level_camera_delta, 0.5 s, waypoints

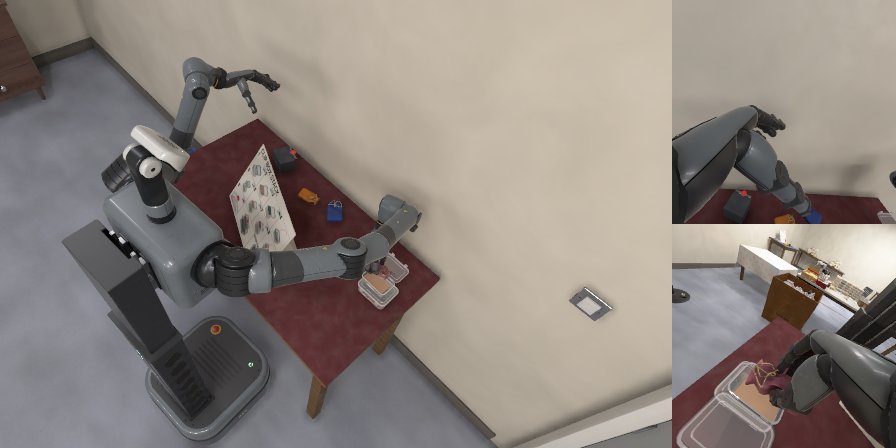R 274 1323 765, 16 98 -14, -61 -1 -79, 25, tips 17 23 124, 25 64 125, 6 65 124, -13 41 66. L -137 969 1169, 72 62 -31, -50 16 -85, 96, tips 17 13 122, 29 -106 123, 6 -107 125, -18 -107 121. Base. Camera 1476, 8 81 58, 100 -10 0

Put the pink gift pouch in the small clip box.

R513508488498516498497t500502500i500499500m500500500r500500499 L500500500i500500500m500500500
